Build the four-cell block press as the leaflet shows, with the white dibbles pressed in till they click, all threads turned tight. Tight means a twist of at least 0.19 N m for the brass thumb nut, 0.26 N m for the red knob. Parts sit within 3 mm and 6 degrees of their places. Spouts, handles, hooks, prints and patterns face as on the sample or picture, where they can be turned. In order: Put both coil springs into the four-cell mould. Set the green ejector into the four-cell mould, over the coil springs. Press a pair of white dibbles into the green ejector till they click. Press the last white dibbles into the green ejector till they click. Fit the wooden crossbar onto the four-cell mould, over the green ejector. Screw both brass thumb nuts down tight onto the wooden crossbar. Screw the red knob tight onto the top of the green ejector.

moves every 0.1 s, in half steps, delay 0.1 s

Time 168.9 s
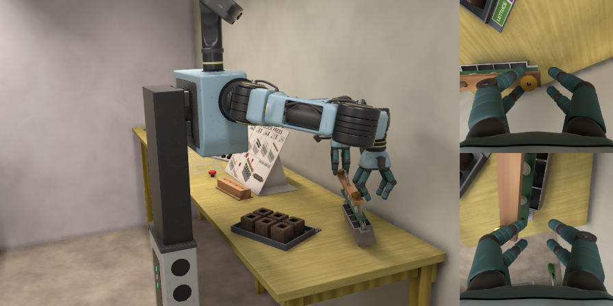C514 R601610558500600500597500523033t518477631i519526631m481526631r481476631e567545490 L591609621500600499502501600034t518525631i519475631m481471631r481526631e530558667

R512500510499394498500 L493504521503392501500e489522501
R506500508497424499500t500495501 L493504517503424501500m500505500
R503498505499458498500t500498501 L495504512503456501500m500507499
R500498504t500500501 Lm500508499
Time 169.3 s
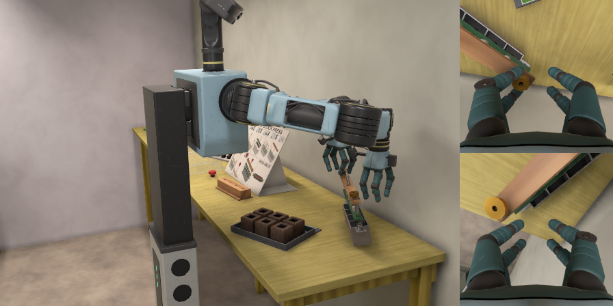C514 R604611559500600500568500574037t519473631i519526631m481526631r481474631e569545492 L591610624500600500445501584036t518525631i519473631m481470632r481526631e528562668

Rt500501500 Lm500509499
Lm500510499
Lm500510498
Li500501501m500510498
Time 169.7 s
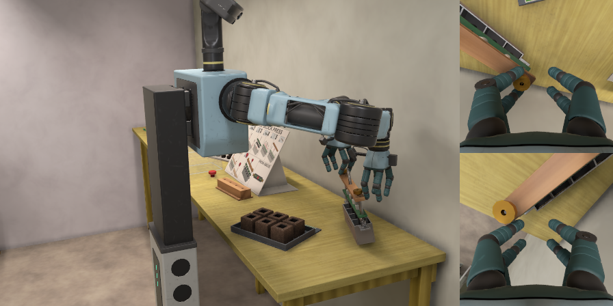C514 R604611560501600500565500576036t519474631i519526631m481526631r481474631e569545493 L590610624500600500441500581035t518525631i519474631m481471632r481526631e527562668

Li500501501m500510498
Lm500510498
Lm500510498
hold
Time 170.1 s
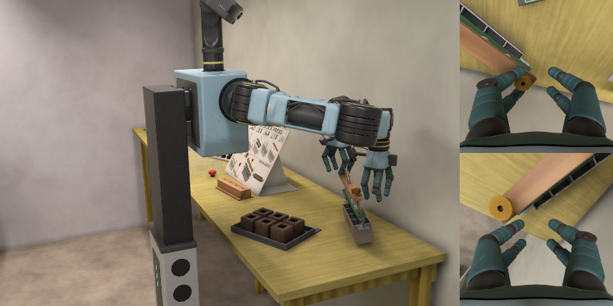C514 R604611560501600500565500576036t519474631i519526631m481526631r481474631e569545493 L590610624500600500441500581034t518525631i519475631m481473632r481526631e527562668

Li500499500
hold
Li500498500m500510497
hold
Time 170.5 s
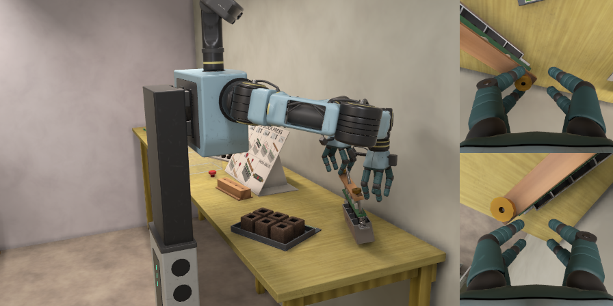C514 R604611560501600500565500576036t519474631i519526631m481526631r481474631e569545493 L590610624500600500441500581034t518525631i519475631m481474632r481526631e527562668

hold
hold
Li500498501
R499492503
R501478502 Li500497501
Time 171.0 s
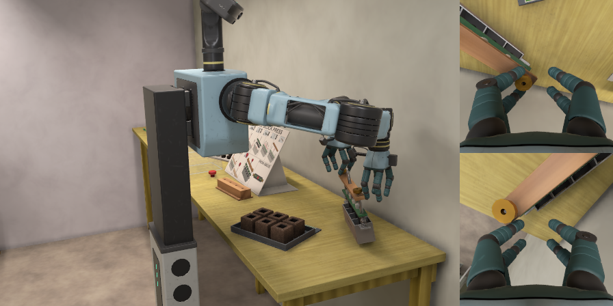C514 R604611560501600500565500576036t519474631i519526631m481526631r481474631e569545493 L590610624500600500441500581034t518525631i519475631m481474631r481526631e527562668

R504464503 L497500504
R504454503 L500500500
R502456499 L503500496
R496470493 L506500495
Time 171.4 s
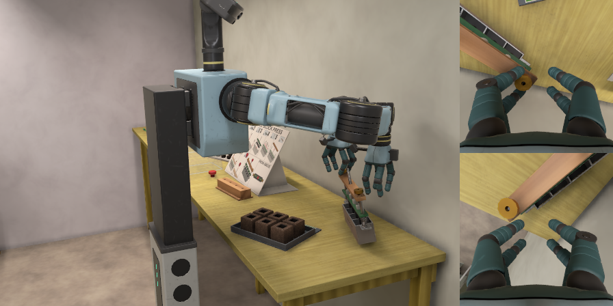C514 R605606560501600500565500576036t519474631i519526631m481526631r481474631e569544492 L591610624500600500441500581035t518525631i519474631m481474631r481526631e528562668

R490486489 L510500497
R487496488 L512500501
R489500492 L513500503i500499500m500508498
R489502492 L513500503
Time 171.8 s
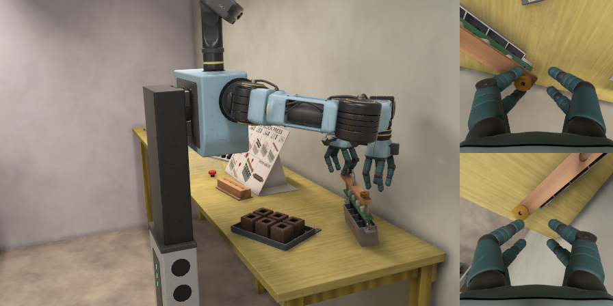C514 R604602558501600500565500576036t519474631i519526631m481526631r481474631e567543490 L593610622500600500441500581036t518525631i519473632m481476631r481526631e529561665

R489502492 L513500504
R489502492 L513498503i500500499
R489502492499500503500 L513498503500502500500m500506499
R489502492 L513498503i500501500m500505499
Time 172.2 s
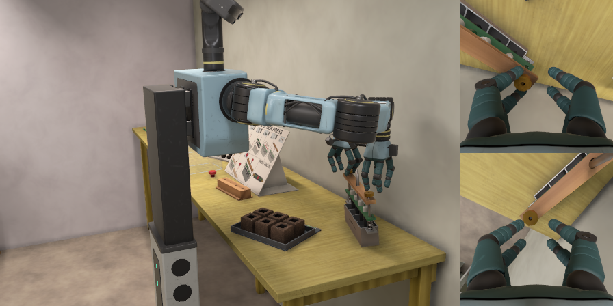C514 R603603556501600500565500576036t519474631i519526631m481526631r481474631e567543489 L595610622500600500441500581036t518525631i519473631m481477631r481526631e530561663

R490502494 L511498504m500504499
L508498503m500503499
R495498498 L505498502i500502500
R496498500 L505498502m500502499
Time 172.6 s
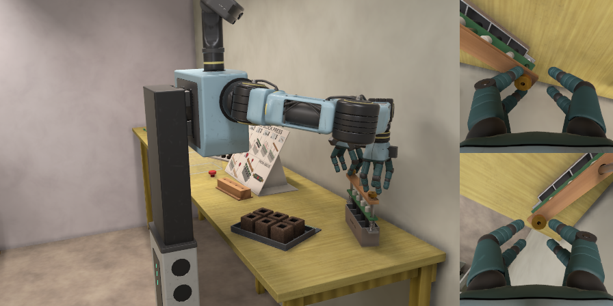C514 R602603555499600500565501576036t519474631i519526631m481526631r481474631e566543488 L598610622500600500441500581037t518525631i519473631m481477631r481526631e532560661

L504498503
Lm500501499
Li500503500m500501500
Lm500499500
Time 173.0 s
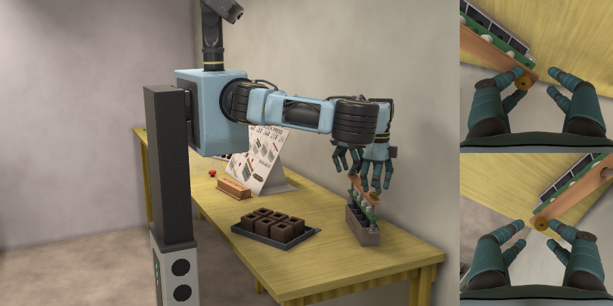C514 R602603554499600500565501576036t519474631i519526631m481526631r481474631e566543488 L599610622500600500441500581036t518525631i519473631m481477630r481526631e532559660

hold
Li500503500m500499500
Lm500499501
Lm500498501
Li500494500m500505500
Li500482500m500508502
Li500480500
Li500480499m500508502
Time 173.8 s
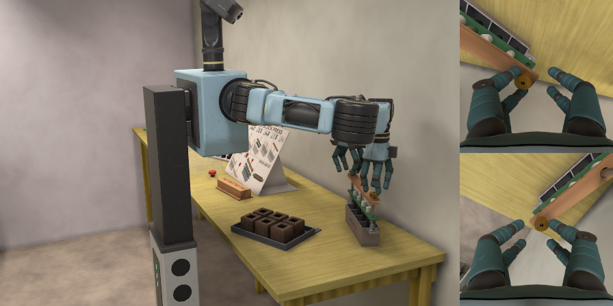C514 R602603555499600500565501576036t519474631i519526631m481526631r481474631e566543488 L599610623500600500441500581045t518525631i519464632m481480632r481526631e532559660

L496498500i500491499m500509500
Li500500499m500510499
Li500505500
Lm500506499
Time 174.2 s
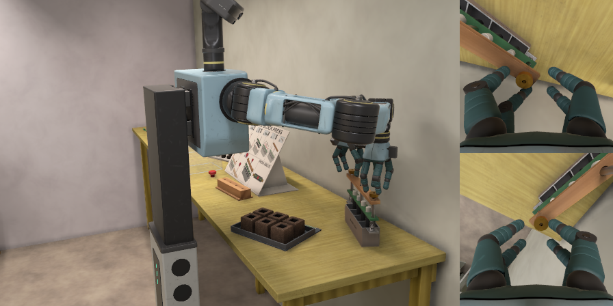C514 R602603555499600500565501576036t519474631i519526631m481526631r481474631e566543488 L599610622500600500441500581056t518525631i519453631m481486634r481526631e532559660

hold
hold
R499498503 L500498504i500501500
R503500501 L504498507
R505500502501500497500 L512496505
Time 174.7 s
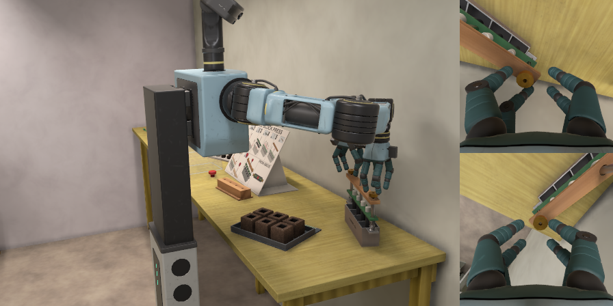C514 R602603555499600500565501576036t519474631i519526631m481526631r481474631e566543488 L599610623500600500441500581053t518525631i519456631m481488633r481526631e532559660

R507502501 L514496502
R507502501 L518496495
R507502501 L517496489m500501500
R507500501 L515498490
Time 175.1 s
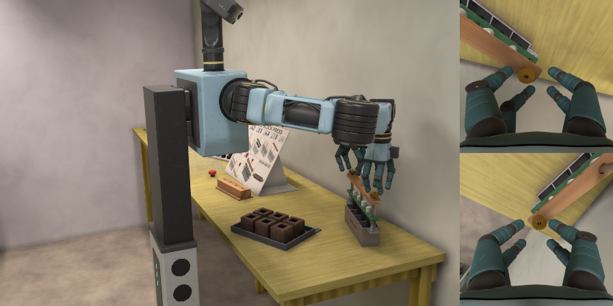C514 R603604555500600500565500576036t519474631i519526631m481526631r481474631e566543488 L602610623500600500441500581053t518525631i519457631m481491633r481526631e534557657

R505500502 L511496490
L506498495
hold
R498498501
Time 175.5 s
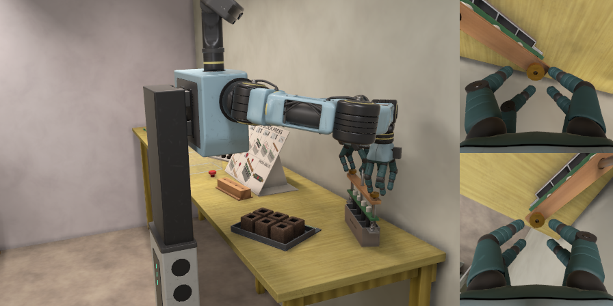C514 R605604555500600500565500576036t519474631i519526631m481526631r481474631e566543489 L605609621500600500441500581053t518525631i519457631m481491633r481526631e535556653

L496498502
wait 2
R495506498500520500500 L496500502500508500500i500518500m500483498
R494512496500536500500 L496500500500516500500
R494520496500536500500 L496500500499520498500
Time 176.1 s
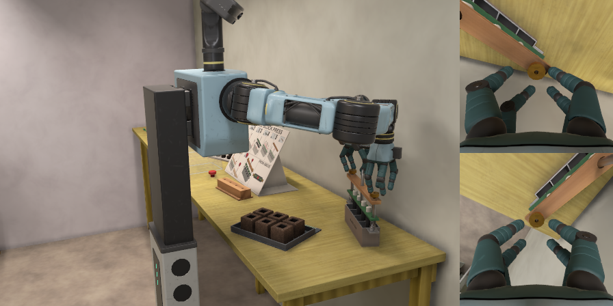C514 R605604555500600500567500574036t519474631i519526631m481526631r481474631e566543489 L605609621500600500442500582050t518525631i519460632m481489633r481526631e535555653

R495522498500522500500 L496500500499518498500
R496520502
R498514501 Li500501500
R498508501
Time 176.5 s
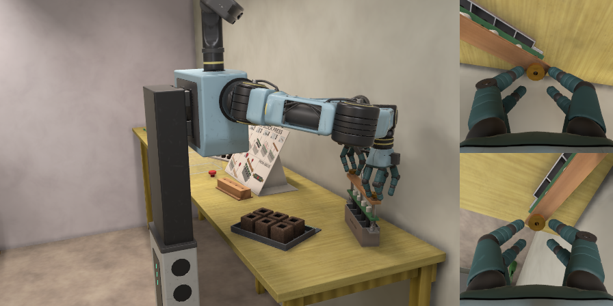C514 R604608554500600500578500563036t519474631i519526631m481526631r481474631e566544488 L605610621500600500451500587035t518525631i519474631m481475631r481526631e535556653

hold
hold
hold
hold
Rt500505500i500494500m500495500r500506500 Lt500495500i500506500m500505500r500495500
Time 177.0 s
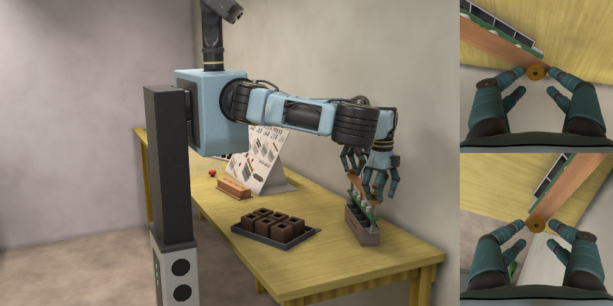C514 R605609554500600500578500563036t519474631i519526631m481526631r481474631e566545488 L605610621500600500451500587035t518525631i519474631m481474631r481526631e535556653

hold
Rt500505500i500494500r500506500 Lt500495500i500506500
Rt500505500i500494500m500495500r500505500 Lt500495500i500505500m500505500r500496500
Rt500501499i500498499m500499499r500502499 Li500501499m500504500r500496500
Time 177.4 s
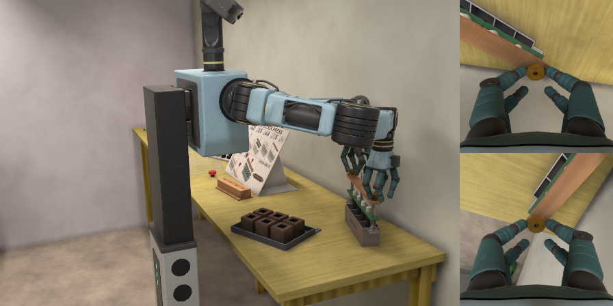C514 R605609554500600500578500563025t519480631i519521632m481521631r481481631e566545488 L605610621500600500451500587024t518519631i519479632m481479631r481521631e535556653

Rt500513495i500479492m500481493r500520492 L496498502t500498499i500506498m500504499r500496499
Rt500524488i500464479m500466481r500534480 Lt500487495i500524490m500520492r500479492
Rt500529484i500457471m500462474r500538473 Lt501477489i500538479m500534481r500466481
R496498502t500527486i500460474m500475483r500525482 Lt501475487i500540475m500533479r500467479
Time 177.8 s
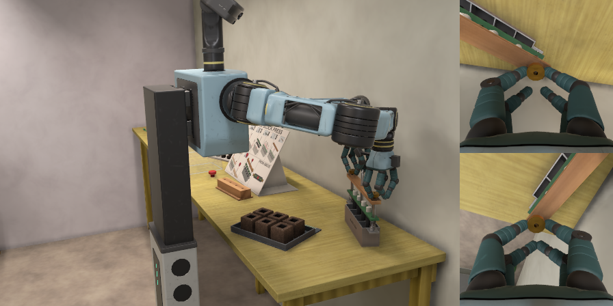C514 R605610554500600500578500563020t518482630i519518631m481506626r481496625e566545488 L605610621500600500451500587020t518517630i519481631m481491628r481509628e535556653

Rt500524489i500464479m500480488r500520487 Lt500476488i500537479m500521487r500480487
R495496503500514500500t500525488i500462477m500478486r500522485e504492504 L496498500500514500500t500480491i500532484m500515491r500485492
R491496500500540500500t500524489i500463478m500478487r500521486 L498498496500540500500t500482493i500529487m500512494r500488494
R486496498500572500500i500464479m500479487r500521487 L500498491500574500500t500484494i500527488m500510495r500490495
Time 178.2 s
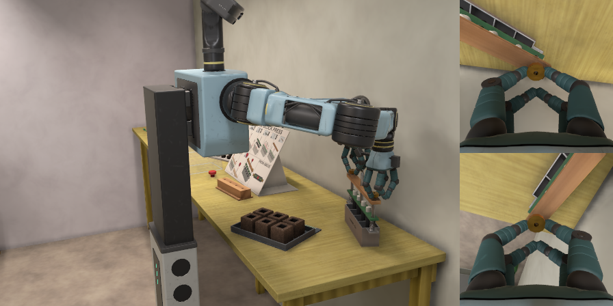C514 R605610554500600500581500559019t518482630i519518630m481506626r481496625e566544488 L606610620501600500455500589019t519517630i519482631m481495626r481506626e535556653

R479498497500604500500t501523490i500464480m500480488r500520488 L499498485500604500500t500485495i500525489m500508496r500492496
R475498499500628500500i500465480 L495498482500626500500t500487495i500523490m500506497r500494497
R475498504500640500500t501522490i500466481m500481489r500519488 L492498479500636500500t500488496i500520492m500504498r500496498
R475498508502642499500t500521491i500467483m500483490r500517489 L488498481500642500500t500490497i500518494m500502500r500498500
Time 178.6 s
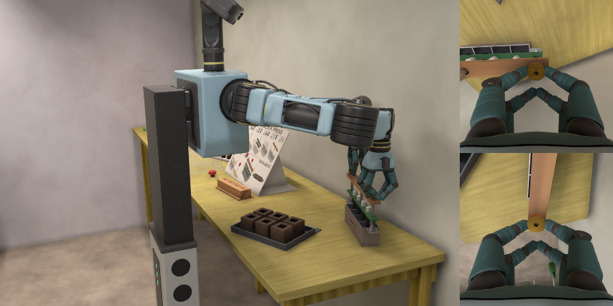C514 R602610553500600500600500502019t519482630i519518630m481506626r481496626e565544487 L606610618500600500515500599019t519517630i519482631m481494626r481506626e536554651

R475498513502642499500t500520492i500468484m500483491r500516490 L485498483500642500500i501516494m500501500r500499500
R477498516500642500500i500469484m500484491r500516491 L479498486500642500500t500491497i501515495m500501500r500499500
R480498519500644500500t500519492r500515491e507502510 L477498489499642498500t500492498i501513496m500499501r500501501
R485498523500642500500t500518493i500470485m500486492r500514492e509504513 L474498493500642500500t500493498i501511497m500497501r500503501
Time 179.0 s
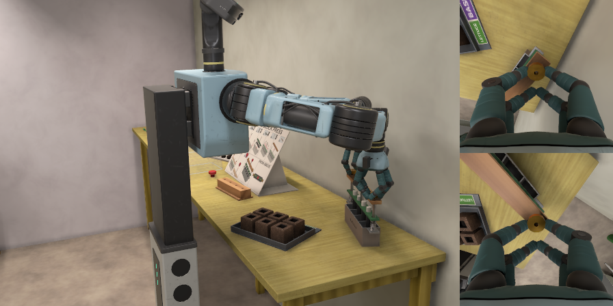C514 R598610554500600500568500426020t518482630i519518631m481506626r481496626e564545486 L604610614500600500584500554020t519518631i519482631m481493627r481507627e536553651

R489498523500642500500i500471486r500513492e510504515 L474498497500642500500t499494498i501509497m500496501r500504501
R494498523500642500500t500517494i500472487m500487493r500513493e511508517 L474500502500640500500t499495499i501507498m500495502r500505502
R498498523502642499500i500473487m500488494r500512493e513504516 L474500506500640500500t500496499i501506498m500495502r500505502
R503498523502642499500i500474488r500512494 L476500510500642500500t500495499i501508498m500498501r500502501
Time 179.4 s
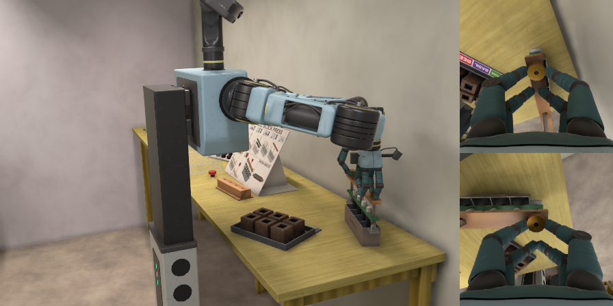C514 R597610558500600500489500401020t518482630i519518631m481506626r481495626e566546489 L600610614500600500596500473021t518518631i519481632m481489629r481511629e535552655

R508498521500642500500t501516494m500489494r500511494 L479500515500642500500i501508498
R511498517500642500500i499476489m500490495r500510495 L482498518500642500500i501508497
R515498512500642500500t501515495i499477490m500491496r500509496 L486498521500642500500i501508498
R518498509500642500500t500515495m500492496 L489500523500642500500i501507498m500499500r500501500
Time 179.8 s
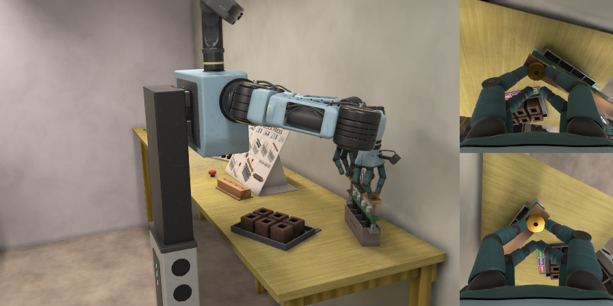C514 R599610562500600500418500442020t519481630i519518631m481506627r481495627e568547492 L597610616500600500543500410021t519518631i519481632m481488630r481513630e534552660

R518498504500642500500i499478491r500508496 L494500523500642500500t500496499i501506498r500502500
R517500498500642500500t500514495i499479491m500493496 L498500523500640500500i501505499m500498501
R517500494500642500500i499480492m500494497r500506497 L505500522500640500500i502506498m500499500
R517500489500642500500t500513496e502500504 L510500520500642500500t500494498i502508497m500501499r500498499
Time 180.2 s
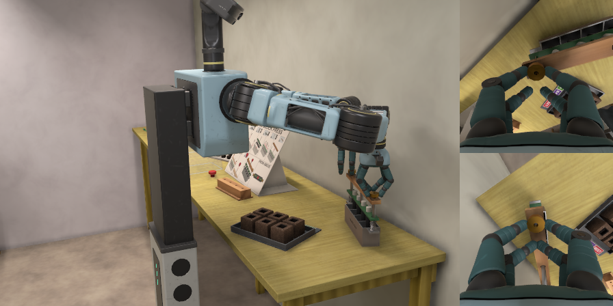C514 R603610563500600500403500523021t518481631i519518631m481507627r481495627e569549494 L597610620500600500461500408021t519518631i519481632m481486630r481514630e533550664

R515500486500642500500i499481492 L513500516500642500500t500493498i502510497m500503499r500496499
R512500483500642500500i499481492 L515500512500642500500t500492497i502512496m500505498r500495498
R508500480500642500500 L518500509500642500500t500490496i502514495m500507497r500493497
R504500480500632500500i499481493m500495498r500505498 L516500505500630500500t500491497i502514496m500505498r500496499
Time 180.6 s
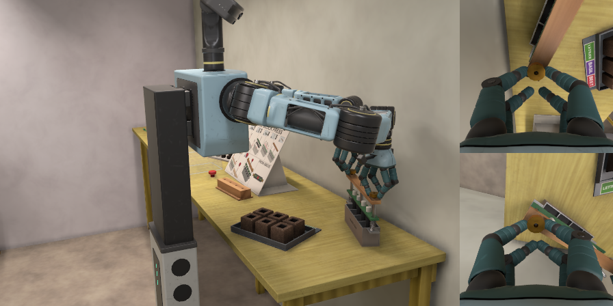C514 R606610560500600500452500588021t518481631i519518631m481507627r481495627e569549493 L600610623500600500405500468020t519518631i519481631m481490629r481511628e534548663

R500500482500612500500t501512496i499482493 L514498502501610497500t500492498i502513496m500502500
R496498488500578500500i499482493r500504498 L509498500501578497500i502513496r500500501
R495498494500542500500i499482493m500496498 L504500500500544500500t500493498i502512496m500499501r500501501
Rt500511496i499483493r500503498 L499500503500518500500t500494498i502509497m500497501r500504501
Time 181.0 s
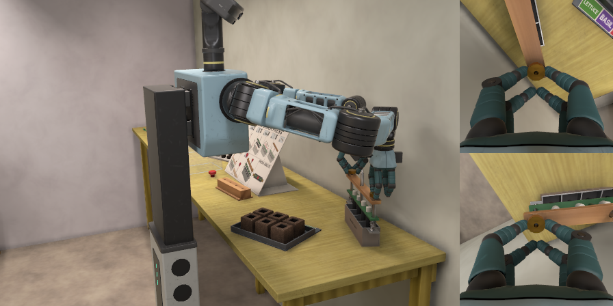C514 R606610557500600500512500599021t518481631i519518631m481507627r481495627e567550492 L602610623500600500404500528020t519518631i519481631m481492628r481508628e535547660

Rt500511497i499483494m500497499 Lt500495498i502507498m500495501r500505501
Ri499483494 Lt500496499i502506499m500494502r500506502
R496500502500500500500t501512496i499481493m500495498r500505498 L496500502t500497499i502505498
Rt500509497i499486495m500496498r500504498 Li501506498m500499500r500501500
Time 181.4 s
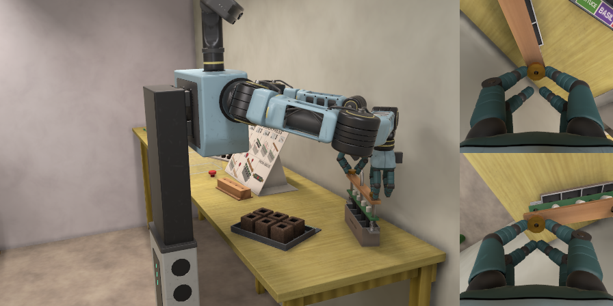C514 R606610557500600500516500599021t518481631i519519631m481507627r481495627e567550491 L603610623500600500406500533021t519518631i519481632m481488629r481513629e535547660

Rt500503499i500495498m500499499r500501499 Lt500499499i500502499m500502499r500498499
R497498504498496501500t500499500i500501500m500501500r500499500 L496500502500494500500t500501500i500499500m500501499r500499499
R496498506498476501500t500497500i500503500m500503500r500497500 L492498502500474500500t500503500i500497500m500498500r500502500
R496498511500452500500t500495500i500505500m500505501r500495501 L487498502500446500500t500505500i500495500m500495500r500505500
